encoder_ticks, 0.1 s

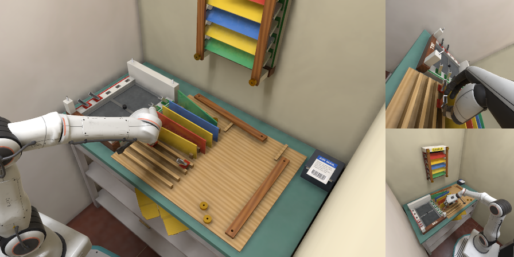R joints 30 4 115 40 62 -140, 588 -125 86, 33 -8 -94, 58 81 13, 27, tips 21 42 176, 34 90 178, 9 91 178, -14 57 94, -31 55 85. Torso joints 347. Base. Camera -129 -638 1034, 64 28 -72, 42 -91 2
2393,2097,3355,2507,2753,458,27,21,42,176,34,90,178,9,91,178,-14,57,94,-31,55,85,347,0,0,2048

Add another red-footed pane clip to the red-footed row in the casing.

2393,2101,3362,2518,2743,447,27,21,42,176,34,91,178,9,91,178,-14,57,94,-30,55,85,347,0,0,2048
